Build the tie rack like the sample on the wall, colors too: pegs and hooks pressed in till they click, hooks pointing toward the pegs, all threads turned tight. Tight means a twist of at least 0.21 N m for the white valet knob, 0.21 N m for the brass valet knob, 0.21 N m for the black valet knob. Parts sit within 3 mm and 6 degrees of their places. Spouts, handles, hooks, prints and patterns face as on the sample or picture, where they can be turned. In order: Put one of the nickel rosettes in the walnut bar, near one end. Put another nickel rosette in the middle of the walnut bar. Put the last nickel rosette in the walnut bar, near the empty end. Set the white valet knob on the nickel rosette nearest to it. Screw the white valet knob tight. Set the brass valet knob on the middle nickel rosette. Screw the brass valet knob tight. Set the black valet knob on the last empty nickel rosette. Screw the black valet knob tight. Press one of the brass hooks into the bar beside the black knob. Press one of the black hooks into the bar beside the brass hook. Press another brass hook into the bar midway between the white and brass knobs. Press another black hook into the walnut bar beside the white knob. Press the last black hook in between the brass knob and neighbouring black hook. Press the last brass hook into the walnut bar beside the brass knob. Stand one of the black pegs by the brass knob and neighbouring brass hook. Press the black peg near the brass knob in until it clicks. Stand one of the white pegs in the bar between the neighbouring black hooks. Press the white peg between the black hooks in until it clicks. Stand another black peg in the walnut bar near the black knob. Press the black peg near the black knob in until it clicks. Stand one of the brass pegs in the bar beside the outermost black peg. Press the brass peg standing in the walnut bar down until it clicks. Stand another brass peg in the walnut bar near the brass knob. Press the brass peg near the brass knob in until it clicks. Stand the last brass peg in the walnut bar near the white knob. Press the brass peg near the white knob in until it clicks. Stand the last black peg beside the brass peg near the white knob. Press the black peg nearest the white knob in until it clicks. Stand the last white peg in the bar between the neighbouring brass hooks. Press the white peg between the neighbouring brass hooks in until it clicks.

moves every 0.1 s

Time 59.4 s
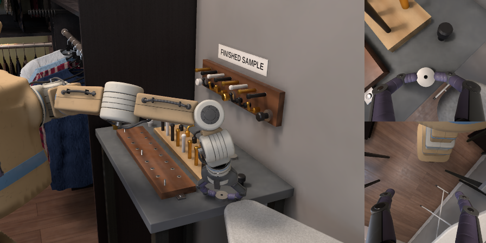C521 R408580382500600500559500581126t500426646i500574647e351516375 L527641473515586548595500470028t500524629i500479630e462570458

L498500500508507498500
hold
hold
hold
hold
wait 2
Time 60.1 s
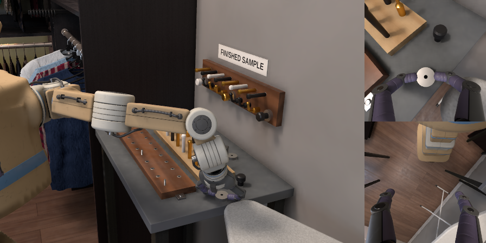C521 R408580382500600500559500581126t500426646i500574647e351516375 L527641473520582553594500465028t500524630i500479630e459572454

hold
hold
L498499500494500502500
L498499500488499504500
L498499501485498505500
L498498501485498505500
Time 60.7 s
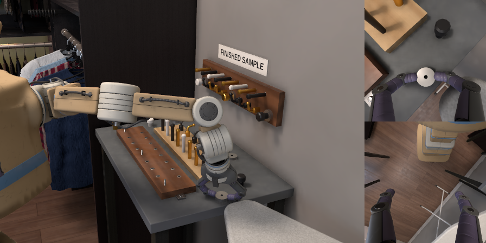C521 R408580382500600500559500581126t500426646i500574647e350516375 L527641472514591538594499467028t500524630i500479630e461568457

L498498501485498505500
L498498501485498505500
L498498501485498504500
L498498501485499504500
L498498501485499505500
